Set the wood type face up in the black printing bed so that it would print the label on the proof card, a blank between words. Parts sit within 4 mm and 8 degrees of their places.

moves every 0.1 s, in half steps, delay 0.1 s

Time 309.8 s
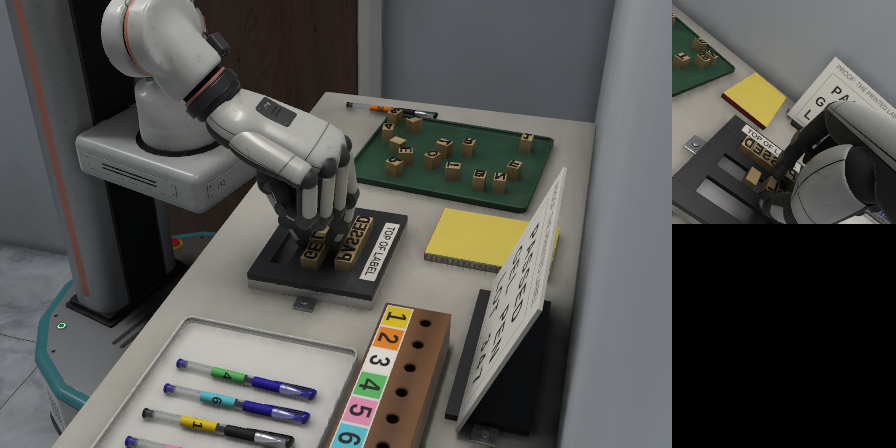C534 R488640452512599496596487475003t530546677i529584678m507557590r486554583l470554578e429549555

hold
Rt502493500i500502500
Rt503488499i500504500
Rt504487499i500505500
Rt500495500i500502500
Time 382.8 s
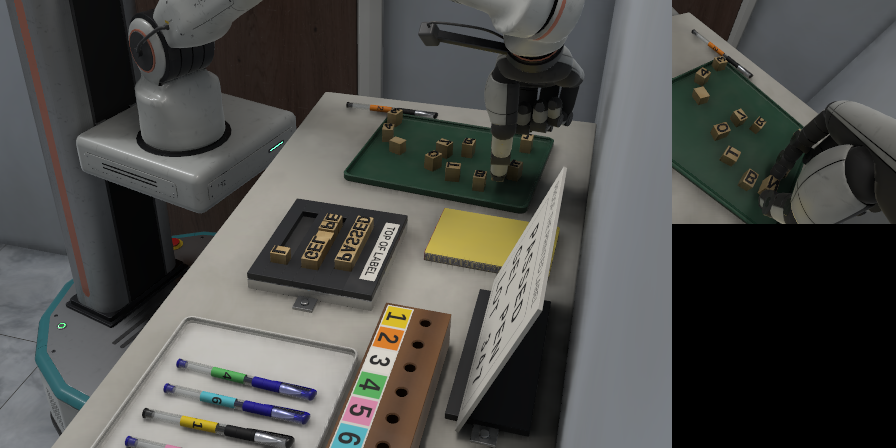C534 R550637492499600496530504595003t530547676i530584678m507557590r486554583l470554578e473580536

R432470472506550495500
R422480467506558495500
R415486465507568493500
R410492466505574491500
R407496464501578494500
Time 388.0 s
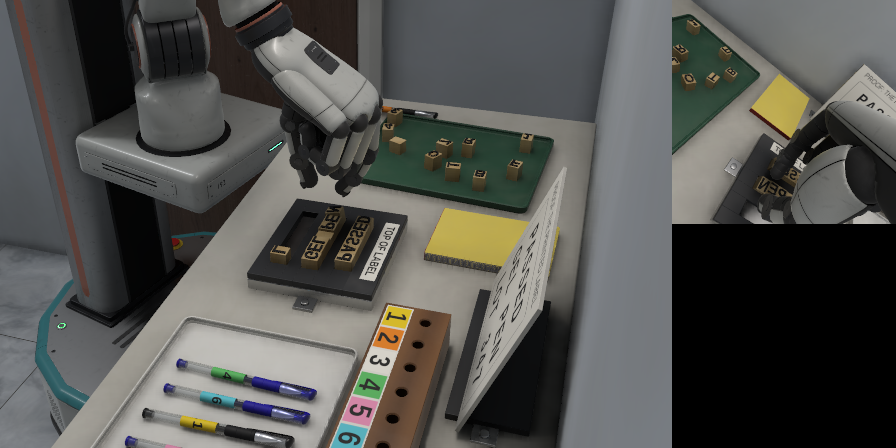C534 R490631468487599502595513470008t529542677i530586678m507557590r486554583l470554578e430545567

R494504503505500511500
R496502502
R498500502500500502500
hold
hold
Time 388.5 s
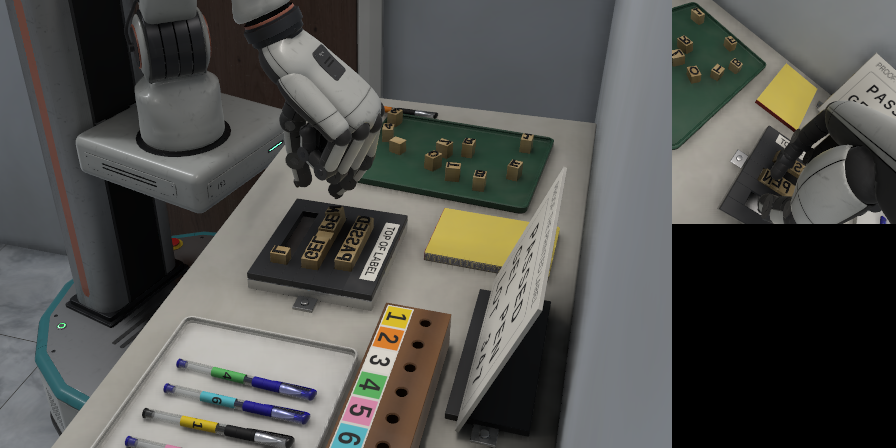C534 R489632469480598505593521470008t529542677i530586678m507557590r486554583l470554578e432546565

R500498500t500501500i500502500
hold
Rt500501500
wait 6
R502508502
R504516502
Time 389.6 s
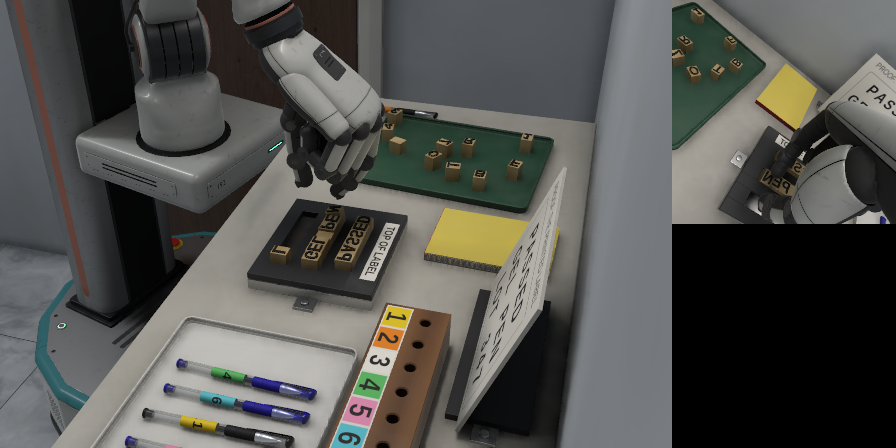C534 R489632468480598505593521470008t529544677i530588678m507557590r486554583l470554578e432546565

R502518502500498500500
R500512502
R498508502
R498506500
R498504500
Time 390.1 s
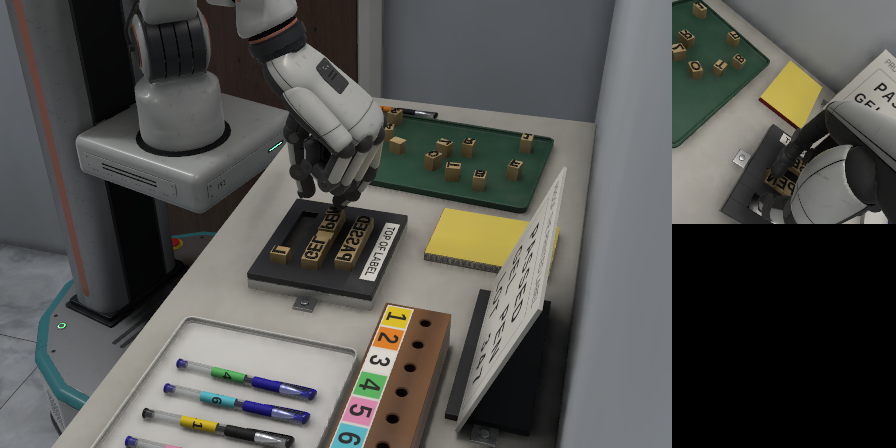C534 R490636469480598505594521471008t529544677i530588678m507557590r486554583l470554578e432547564

hold
R500500502
hold
R500496502i499501501
R498490500i499502501
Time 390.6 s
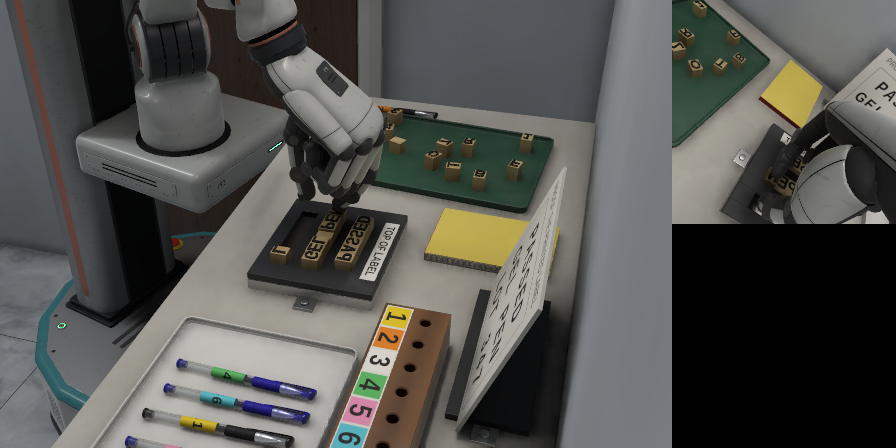C534 R490637469480598505594521471007t529544677i530587678m507557590r486554583l470554578e432547564

R498482500
R498474502
R500468502i501499499
R500468500
R500478502
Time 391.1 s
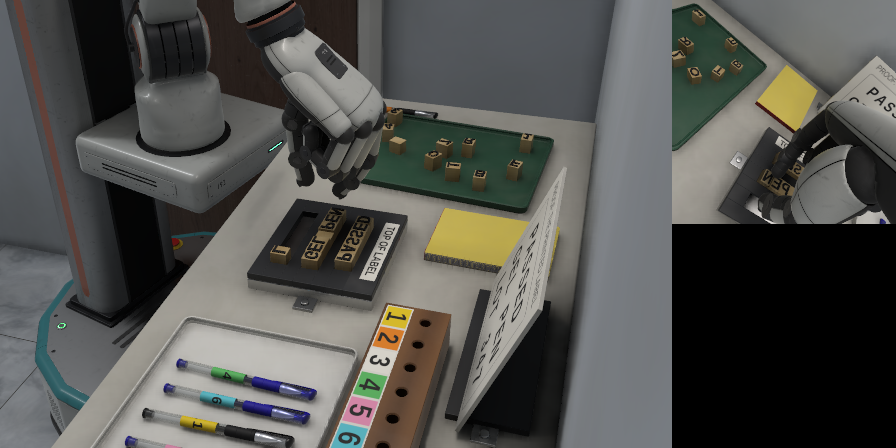C534 R490631468480598505594520471008t529544677i530588678m507557590r486554583l470554578e432546565

hold
hold
hold
R503500512500510498500
R509502527500522496500
R515504539498532496500
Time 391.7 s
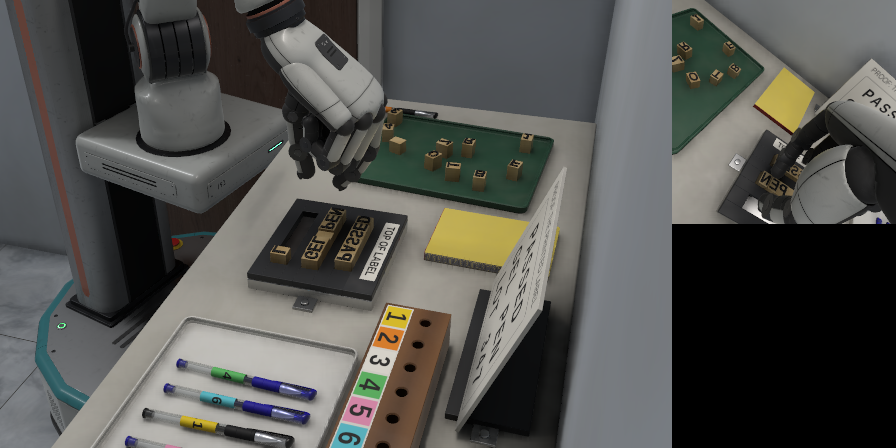C534 R490630469481598506593520469008t529544677i530588678m507557590r486554583l470554578e431546566

R519504546496540496500
R522504552495546494500
R523506556495550494500
R520506554495548494500
R520506550494546497500
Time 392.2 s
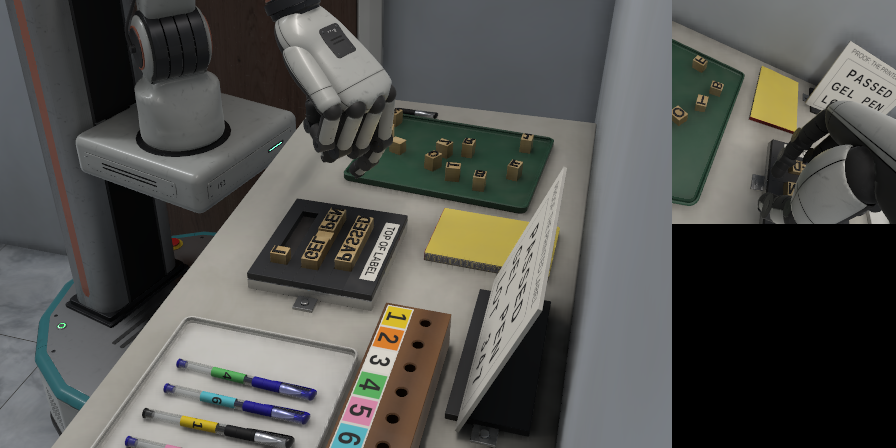C534 R496631482488599510574515435008t529544677i530588678m507557590r486554583l470554578e426543582

R520506550494544497500
R522506550496542496500
R522506548496542498500
R520506548496544498500
R519506546496548498500
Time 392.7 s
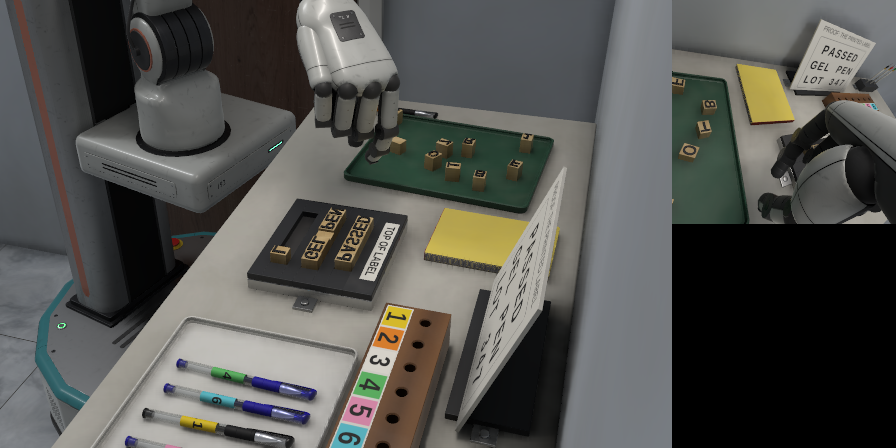C534 R502633496495600508541509409008t529544677i530588678m507557590r486554583l470554578e418543593

R519506546496552498500
R522506548494558501500
R522506548492564501500
R524508550492568503500
R524510552494566505500
